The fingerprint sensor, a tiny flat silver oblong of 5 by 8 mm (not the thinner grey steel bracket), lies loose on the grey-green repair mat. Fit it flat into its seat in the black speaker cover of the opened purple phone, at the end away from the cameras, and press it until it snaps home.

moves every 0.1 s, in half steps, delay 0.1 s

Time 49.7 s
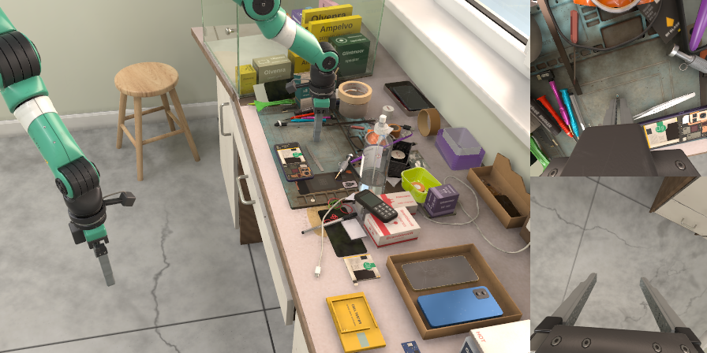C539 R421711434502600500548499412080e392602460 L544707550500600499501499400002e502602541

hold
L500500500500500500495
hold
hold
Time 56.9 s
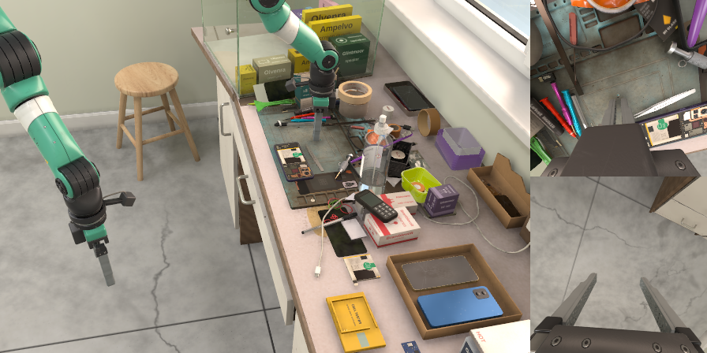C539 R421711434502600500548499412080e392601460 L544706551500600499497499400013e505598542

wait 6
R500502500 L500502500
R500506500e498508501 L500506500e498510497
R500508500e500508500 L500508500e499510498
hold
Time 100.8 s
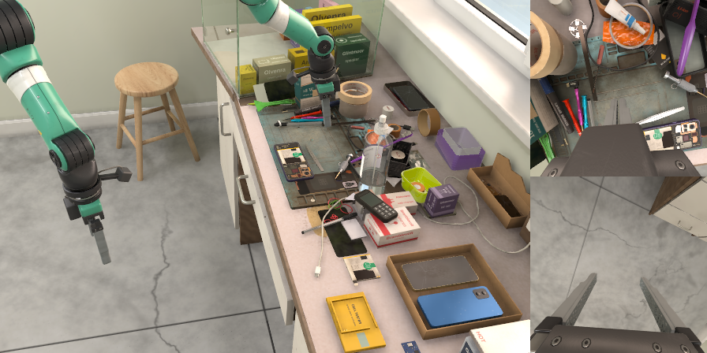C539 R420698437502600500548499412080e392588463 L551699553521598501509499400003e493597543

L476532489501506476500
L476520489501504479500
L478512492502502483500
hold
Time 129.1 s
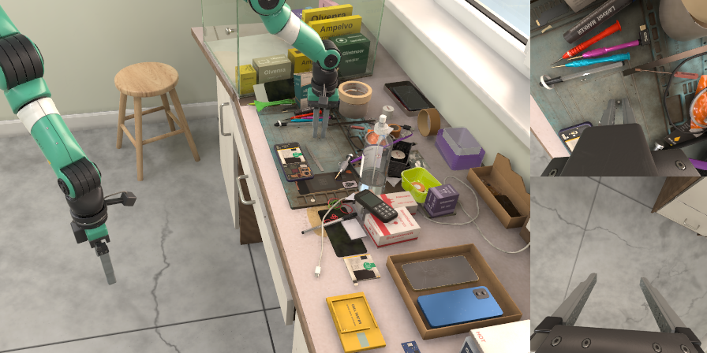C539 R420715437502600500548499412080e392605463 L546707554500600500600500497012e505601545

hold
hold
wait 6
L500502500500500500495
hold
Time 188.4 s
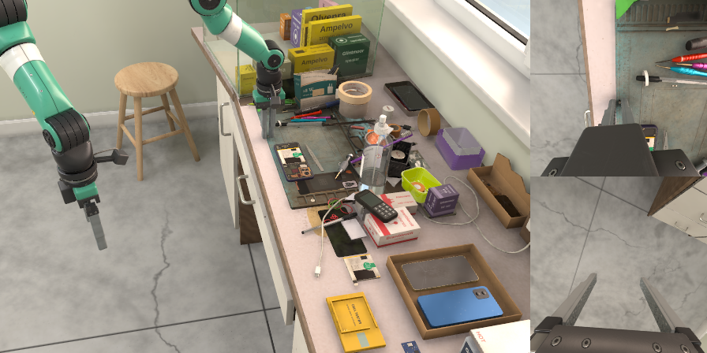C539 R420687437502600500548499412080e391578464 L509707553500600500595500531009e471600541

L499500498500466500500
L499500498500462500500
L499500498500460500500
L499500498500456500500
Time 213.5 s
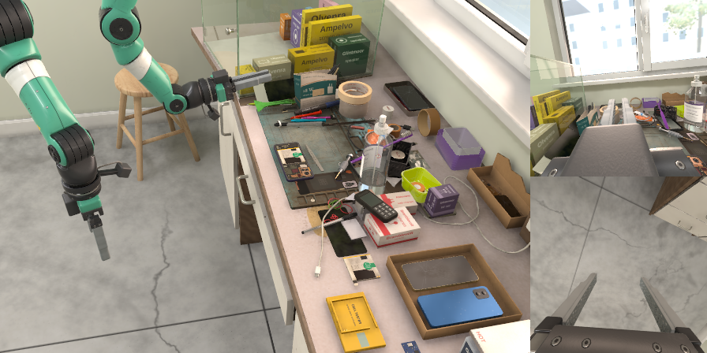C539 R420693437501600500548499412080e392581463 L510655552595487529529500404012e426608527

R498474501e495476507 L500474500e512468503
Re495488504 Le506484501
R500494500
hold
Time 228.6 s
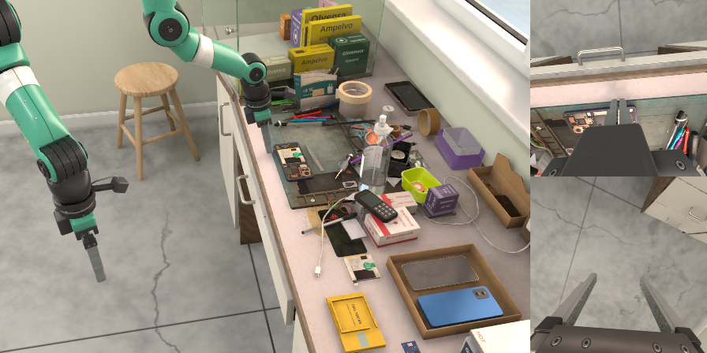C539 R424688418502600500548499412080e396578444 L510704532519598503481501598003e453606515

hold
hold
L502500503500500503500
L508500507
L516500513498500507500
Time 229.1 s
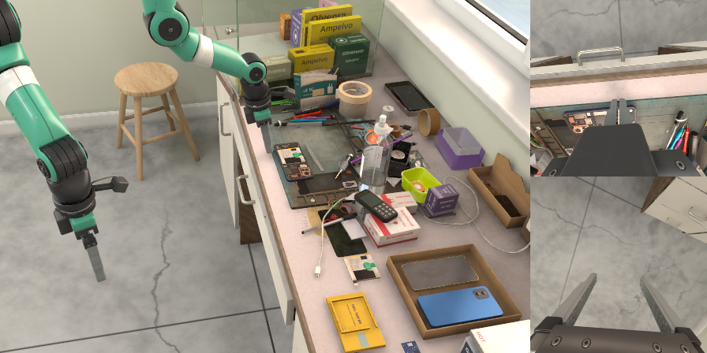C539 R424688418502600500548499412080e396578444 L510704533519598502481501598003e454606515

L522500518497500510500
L526500523497500512500
L529500523498500514500
L527502525498500514500
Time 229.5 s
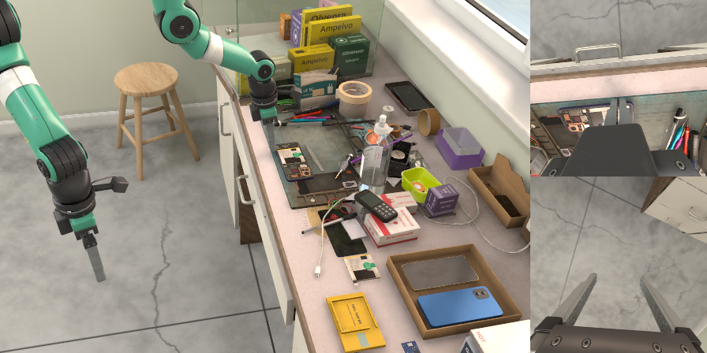C539 R424688418502600500548499412080e396578444 L514704536514599501481501598003e462605518

L529504523498498514500
L523504520497498512500
L517502515
L509500508499500506500
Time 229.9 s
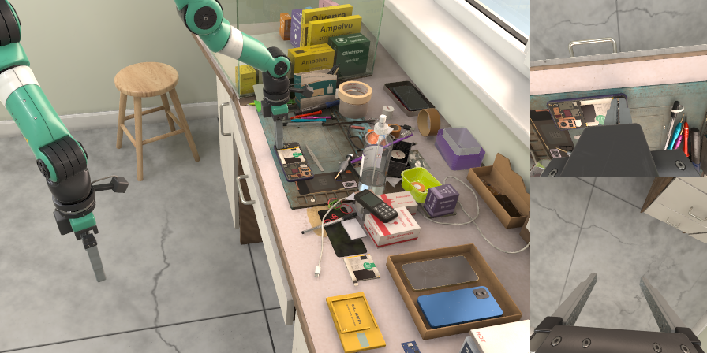C539 R424688418502600500548499412080e396578444 L518705539506600500480501598003e474601523

hold
hold
hold
hold
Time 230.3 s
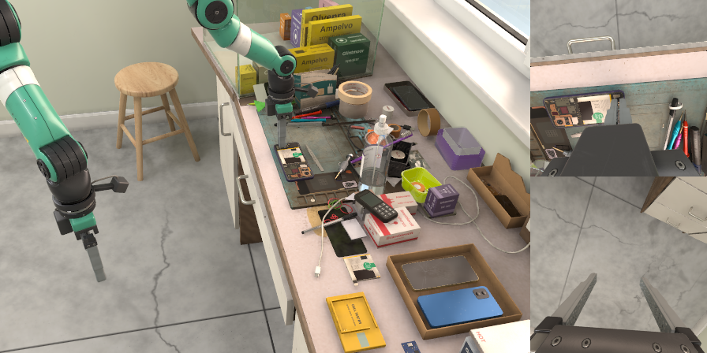C539 R424688418502600500548499412080e396578444 L519705540504600500480501598003e476600524

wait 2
L500502500498500501500
L500502500500500503500
L502502499498500504500
L502502499
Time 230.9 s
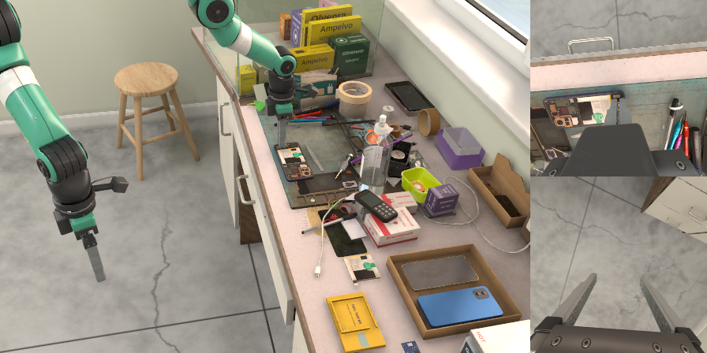C539 R424688418502600500548499412080e396578444 L519705540503600500480501598003e478599525

L500504500
hold
hold
hold
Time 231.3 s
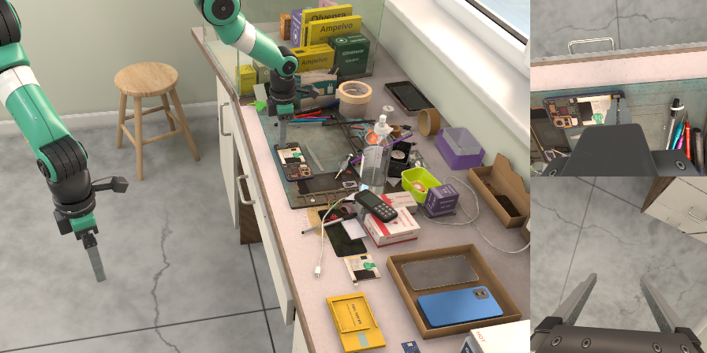C539 R424688418502600500548499412080e396578444 L519705540502600499480501598003e480598526

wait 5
L502500499
hold
hold
hold
hold
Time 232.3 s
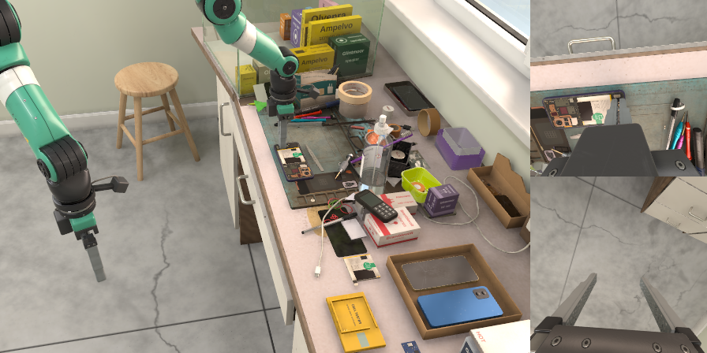C539 R424688418502600500548499412080e396578444 L519705540502600499480501598003e480598526

hold
hold
hold
hold
L500502500
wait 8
L497500500
hold
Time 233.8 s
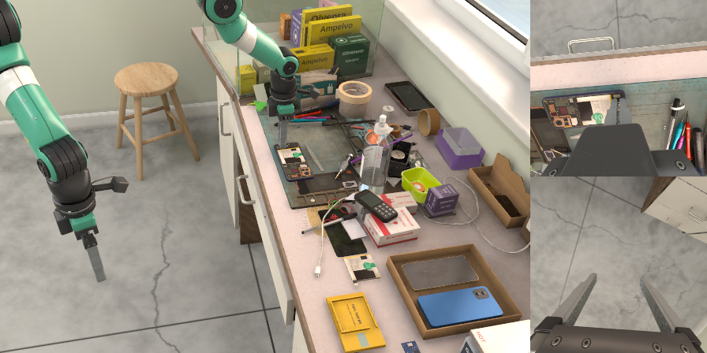C539 R424688418502600500548499412080e396578444 L519706540502600499480501598003e480598526

hold
hold
hold
hold
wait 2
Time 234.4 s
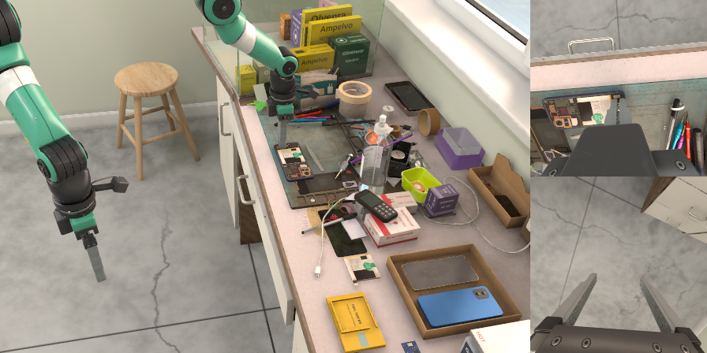C539 R424688418502600500548499412080e396578444 L519705540502600499480501598003e480598525

hold
L500502500
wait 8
L497502500500500500506
hold
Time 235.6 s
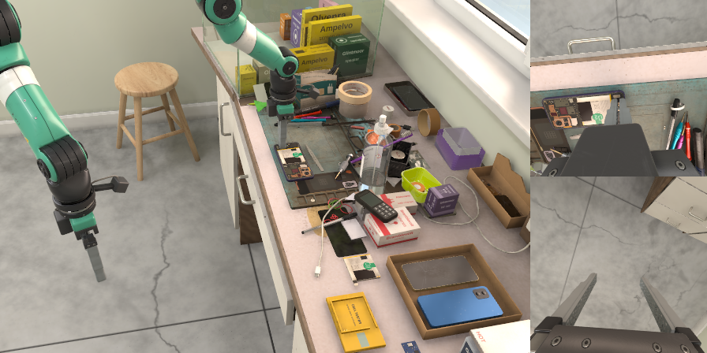C539 R424688418502600500548499412080e396578444 L519706540502600499480501598003e480598526

hold
L498502501
hold
hold
hold
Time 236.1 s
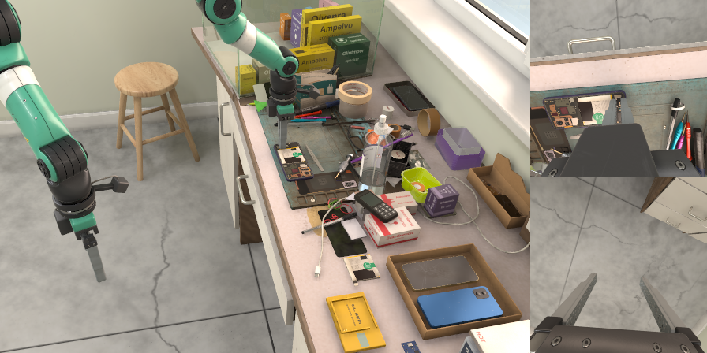C539 R424688418502600500548499412080e396578444 L519706540502600499480501598007e480598526

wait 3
R498498501 L498498501e500496500
R498490501e500490500 L498490501e500488500
R500482500e500482500 L498484501e500482500
R500484500e500484500 L500484500e500484500
R500490500
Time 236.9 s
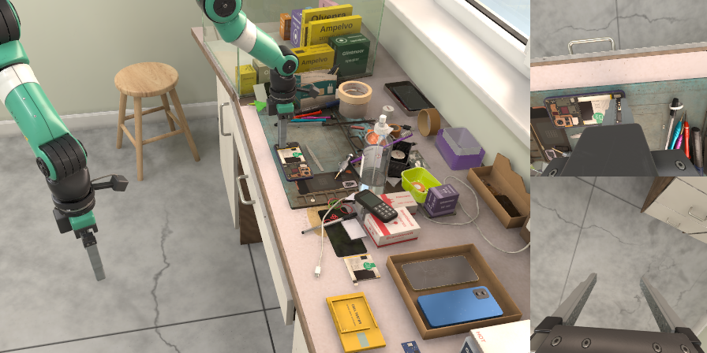C539 R424687418502600500548499412080e396576444 L519704540502600499480501598007e480596526

hold
L500500500
hold
hold
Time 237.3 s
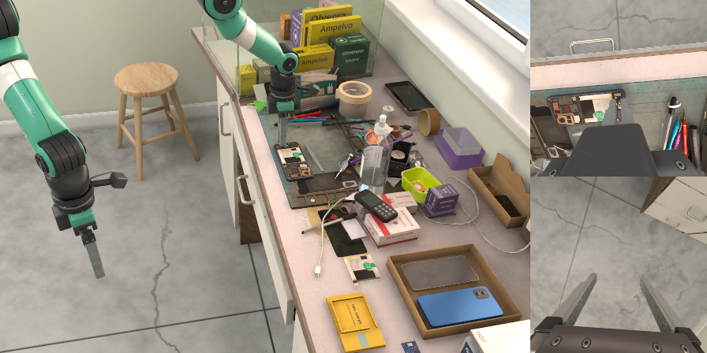C539 R424686418502600500548499412080e396575444 L519703540502600499480501598007e480596526

hold
L500500500500538500493
L500500500502578499500
L500500500504616499500
L500500500504634499500
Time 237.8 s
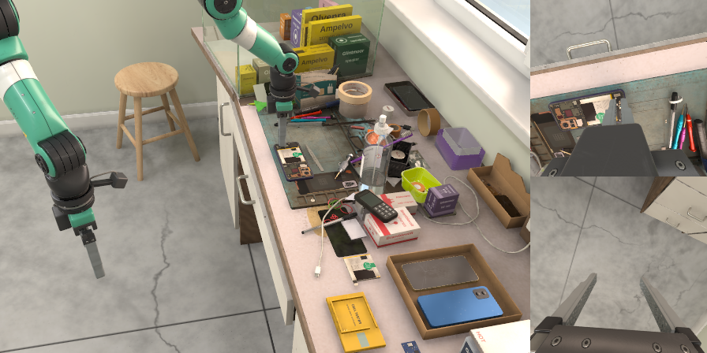C539 R424686418502600500548499412080e396575444 L519703540502600499505501600000e480596526

L500500500504642499500
L500500500503646500500
L500500500502646499500
L500500500502648499500
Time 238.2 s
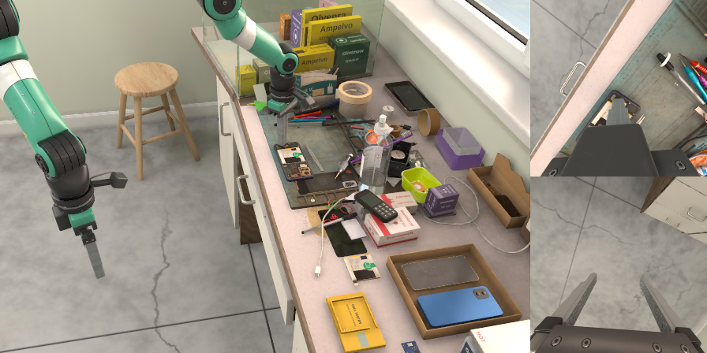C539 R424686418502600500548499412080e396575444 L519703540502600500575499567000e480596526

L500500500503648498500
L500500500504648499500
L500500500504648499500
L500500500504648499500
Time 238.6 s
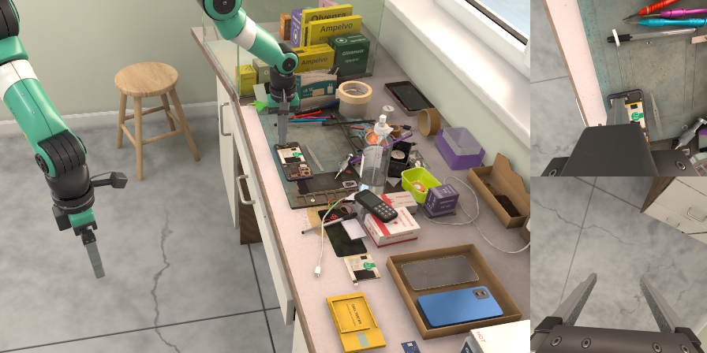C539 R424686418502600500548499412080e396575444 L519703540503600499599497490000e480596526

L500500500503648500500
L500500500504640499500
L506498501508606494500
L511498504512564486500
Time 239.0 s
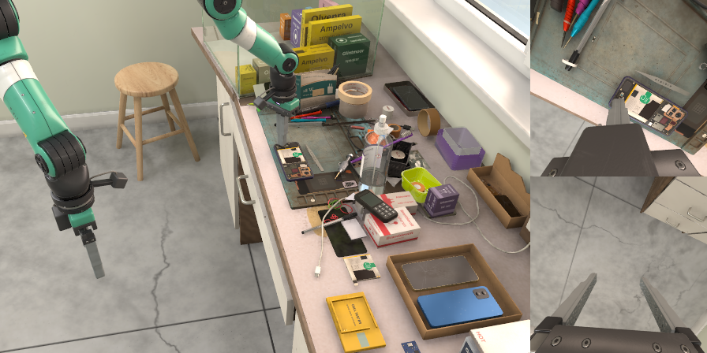C539 R424686418502600500548499412080e396575444 L519703540503600499561498421000e480596525

L517500505514534479500
L521500507515520473500
L523500507515516473500
L519502505513514475500
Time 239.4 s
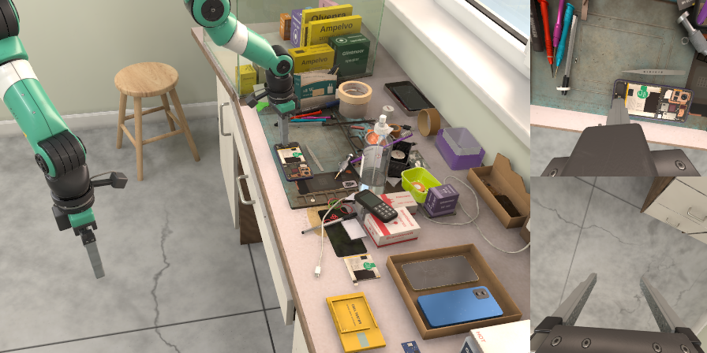C539 R424686418502600500548499412080e396575444 L522703541515599505541499409000e471600522

L514500504
L507500502505504491500
hold
hold
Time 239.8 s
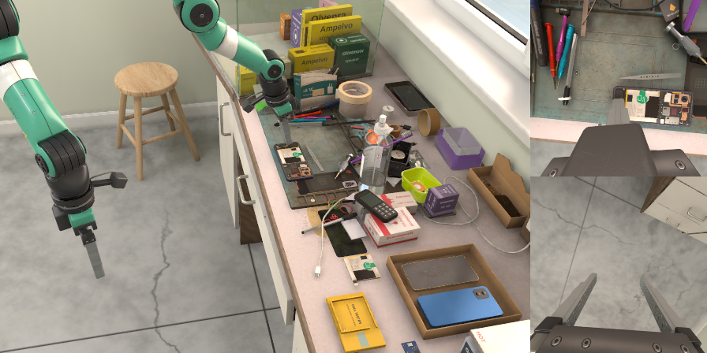C539 R424686418502600500548499412080e396575444 L524703541524597509537500407000e468601521

hold
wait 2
L500502500
L500504500
L500506500
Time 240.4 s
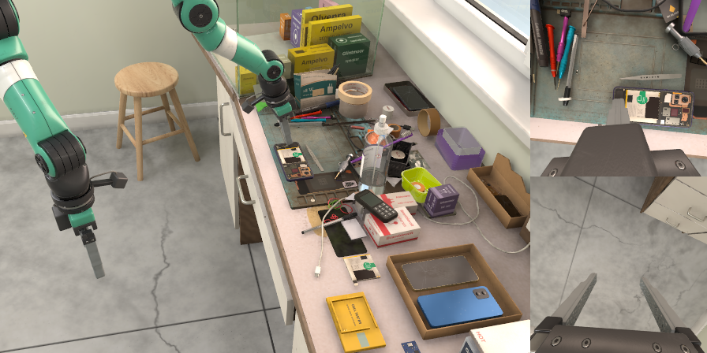C539 R424686418502600500548499412080e396575444 L524704541524597509537500407000e469601521

L500506500
hold
L500504500
L500504500
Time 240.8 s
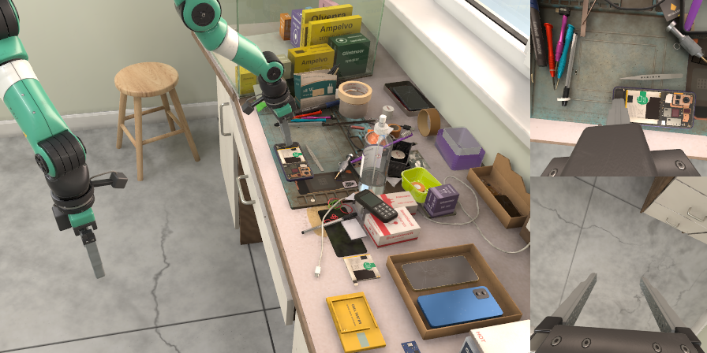C539 R424686418502600500548499412080e396575444 L524704541524597509537500407000e470600521

hold
L498504501
L498504501
hold
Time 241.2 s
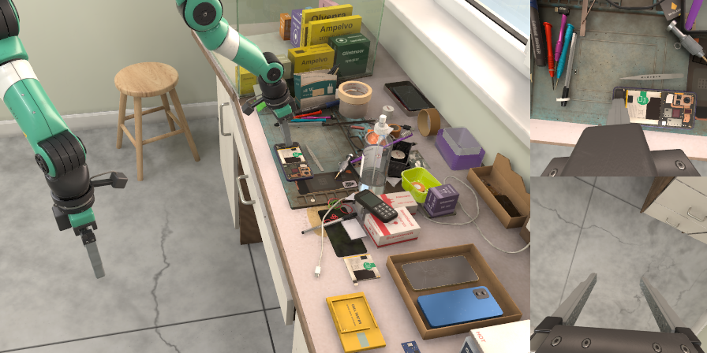C539 R424686418502600500548499412080e396575444 L524705541524597509537500407000e470600521

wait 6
L500504500
L499506498
L499510498
L497512500
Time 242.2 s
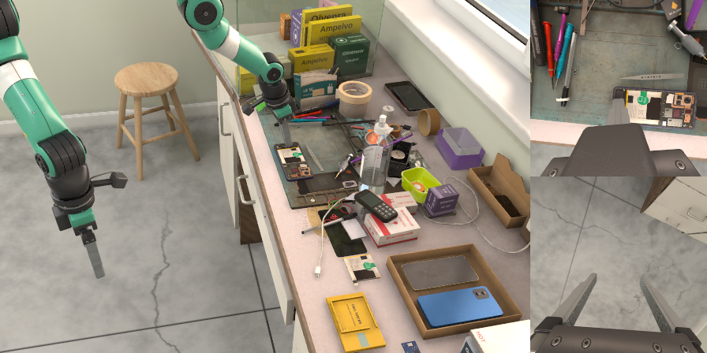C539 R424686418502600500548499412080e396575444 L524705541524597509537500407000e471600521

L497512500
L497514500
hold
L500500500500500500510
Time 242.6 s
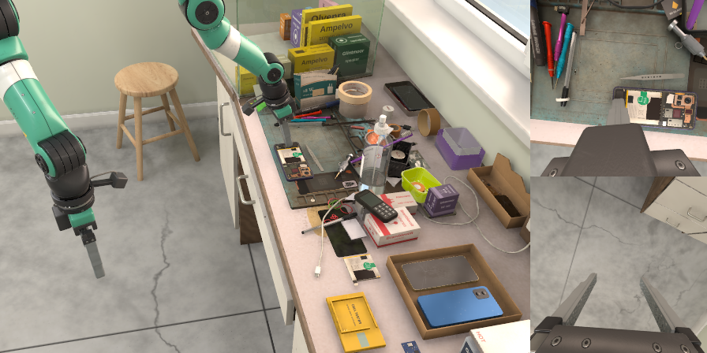C539 R424686418502600500548499412080e396575444 L524705541524597509537500407000e472600522

L500500500500500500505
hold
hold
hold
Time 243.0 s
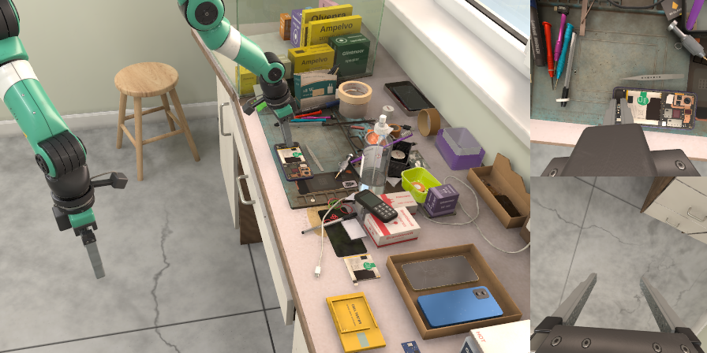C539 R424686418502600500548499412080e396575444 L524705541523597509537500407002e471600522

L497502500
hold
hold
L497500500
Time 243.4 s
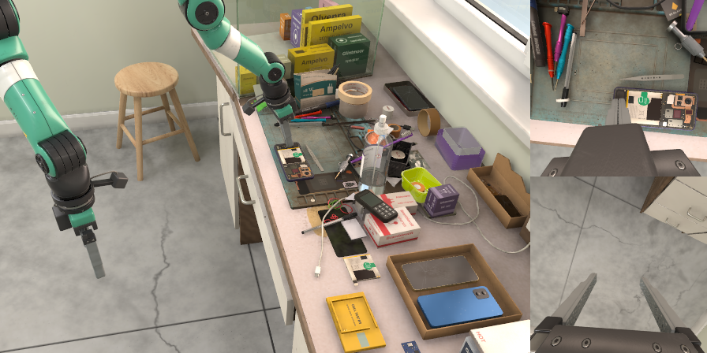C539 R424686418502600500548499412080e396575444 L524705541524597509537500407000e471600522

L497496500
L497490500
L500484500
L500480500
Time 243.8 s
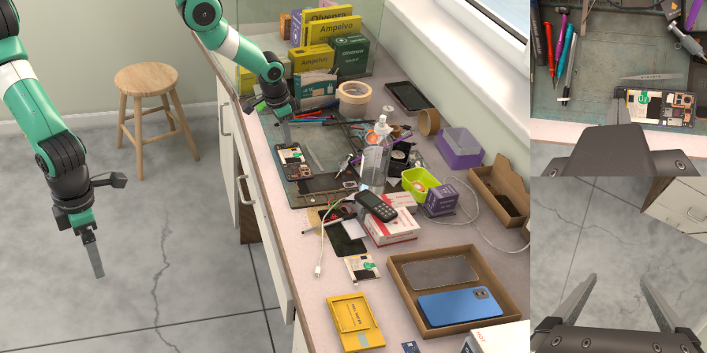C539 R424686418502600500548499412080e396575444 L524704541524597509537500407000e469601521

L497478500
hold
hold
L500496500
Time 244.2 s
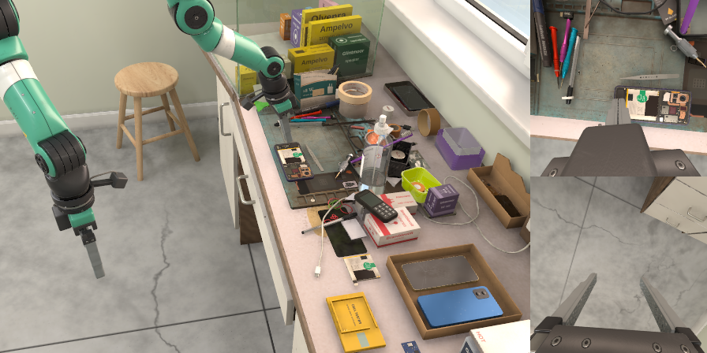C539 R424686418502600500548499412080e396575444 L524701541524597509537500407000e466602520

hold
hold
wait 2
L497486500503500495530
L492470499504500489500
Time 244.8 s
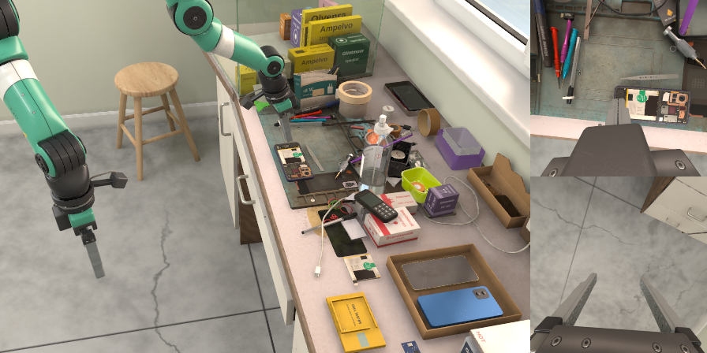C539 R424686418502600500548499412080e396575444 L524701541524597509537500407000e465602519

L485454497508500481500
L482450496508500478500
L485462497508500481500
hold
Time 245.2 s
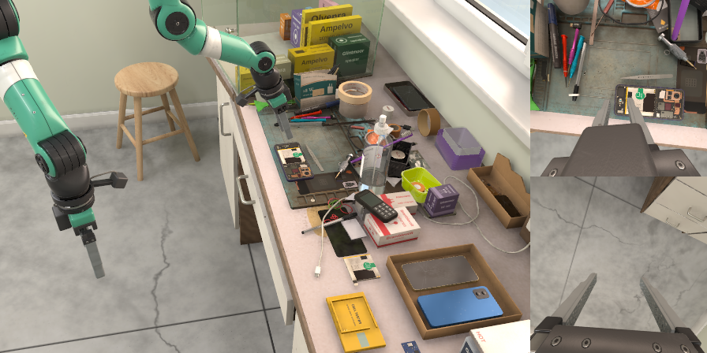C539 R424686418502600500548499412080e396575444 L521694541533594513537500407030e451604514

L497492500
hold
hold
hold
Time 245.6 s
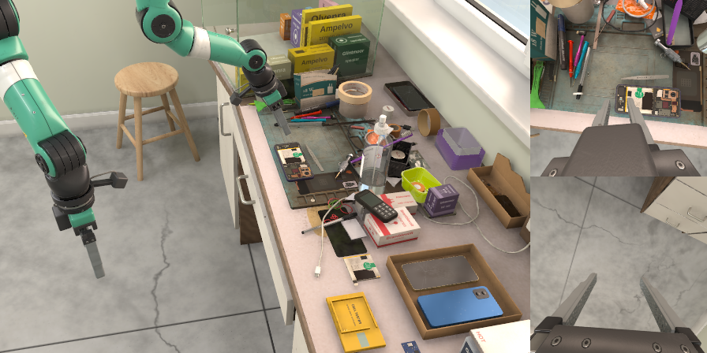C539 R424686418502600500548499412080e396575444 L521692541536592515537500407030e449604513

R500496500 L500496500
R500484500e497486502 L500484500e501482502
R500466500e497468502 L500466500e501464502
R500448500e502448499 L500448500e500450500
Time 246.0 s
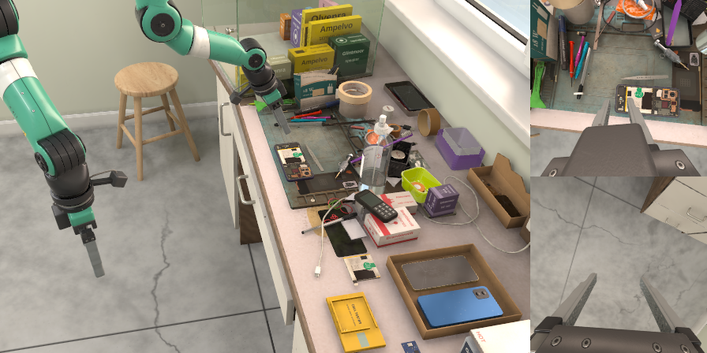C539 R424684418502600500548499412080e396573444 L521690541536592515537500407030e449602513

R498434501e503438498 L500434500e496444498
R500430500e505434496 L500430500e496442498
R498432501e503436498 L500432500e496440498
R498436501e500440500 L500438500e500442500
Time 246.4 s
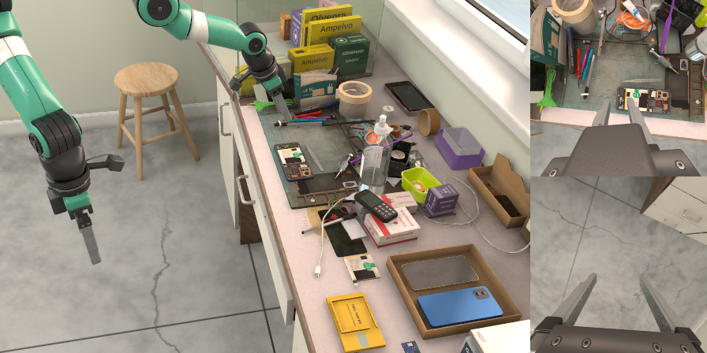C539 R424673418501600500548500412080e396563443 L521679541536592515537500407030e449592513

R498446501e497446502 L500450500e507442502
R498464501e494464505 L500466500e507454502
hold
L500494500
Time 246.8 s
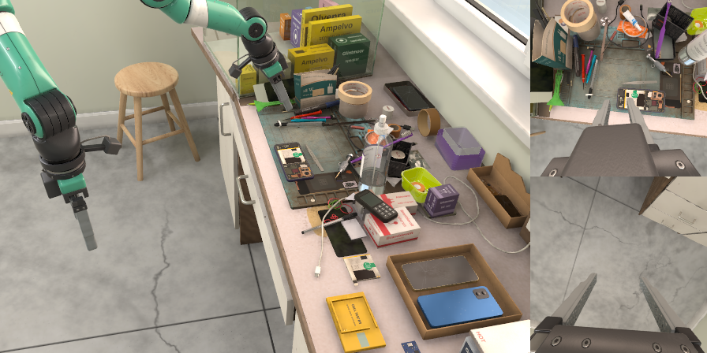C539 R424666418502600500548499412080e396556444 L521672541536592515537500407030e449584514

hold
hold
hold
hold
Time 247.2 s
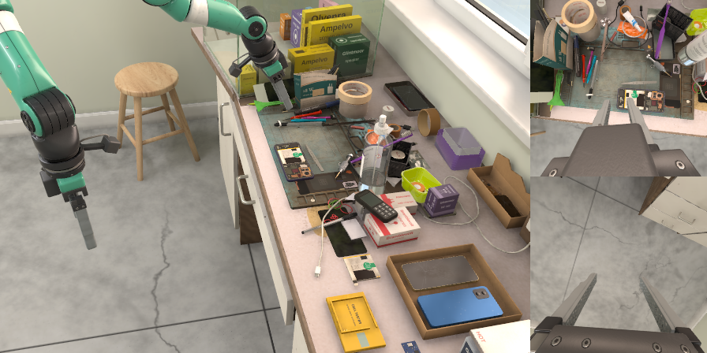C539 R424666418502600500548499412080e396556444 L521672541536592515537500407030e449584514

hold
hold
hold
hold
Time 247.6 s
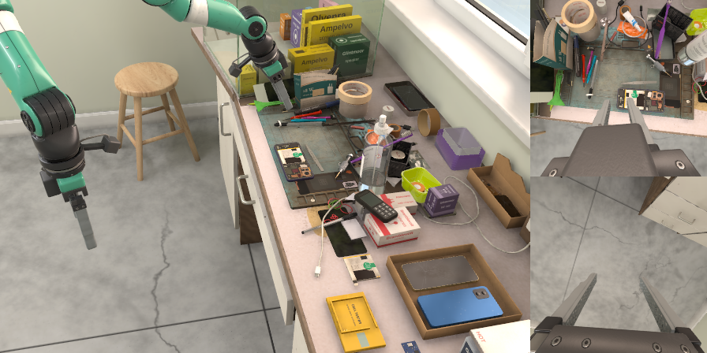C539 R424666418502600500548499412080e396556444 L521672541536592515537500407030e449584514

done
